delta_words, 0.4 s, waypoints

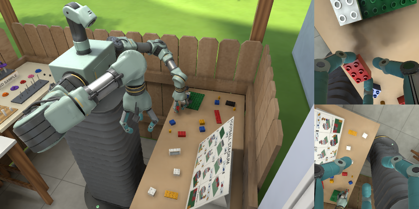R -84 533 536, 0 100 0, -89 -1 45, 60, tips 0 -38 146, 33 19 147, -33 19 146. L 105 962 1115, 0 100 0, 99 0 -17, 40, tips 0 20 144, 29 -12 146, -29 -12 146. Base. Camera 1014, -3 64 77, 100 5 0

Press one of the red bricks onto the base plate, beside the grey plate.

R right 0 open 1t500501500i501499500m500500500 L right 77 up 32 away 56 tipaway 1 cw 13 tipleft 3 close 15t500499500i487502496m513502496 B500500500
